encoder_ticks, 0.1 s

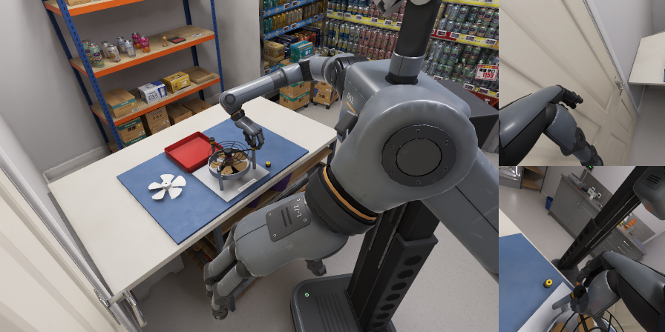R joints 1 74 -16 96 102 -101 -126, 347 -457 165, -1 0 -100, -74 68 1, 31, tips 17 23 123, 26 70 125, 6 70 124, -13 40 66. L joints -5 88 50 121 94 -97 28, 429 416 615, 0 0 -100, -100 0 0, 96, tips 17 13 122, 29 -106 123, 6 -107 125, -18 -107 121. Torso joints 863. Base. Camera 459 601 946, -6 -76 -65, -99 12 -5
2060,2885,1871,3145,3203,898,610,31,17,23,123,26,70,125,6,70,124,-13,40,66,1988,3049,2621,3422,3116,939,2372,96,17,13,122,29,-106,123,6,-107,125,-18,-107,121,863,0,0,2048

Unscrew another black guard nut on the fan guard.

2053,2886,1880,3143,3211,907,627,31,17,22,123,25,70,125,6,70,124,-13,40,67,1988,3049,2621,3422,3116,939,2372,96,17,13,122,29,-106,123,6,-107,125,-18,-107,121,863,0,0,2048
